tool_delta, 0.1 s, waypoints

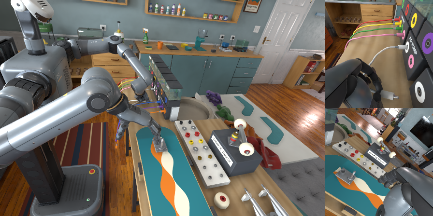R -35 395 407, 0 100 -1, 98 0 21, 96, tips 17 -13 122, 29 106 123, 6 107 125, -18 107 121. L -26 612 953, 55 82 15, 59 -26 -76, 0, tips 14 -37 107, 24 -51 109, 6 -45 63, -14 -43 56. Base. Camera 1570, 7 56 82, 99 -12 0

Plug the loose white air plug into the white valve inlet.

R501501500500501500500t500500500 L500500502499500500501t504494497i499507496m500500500r500500500 B500500500
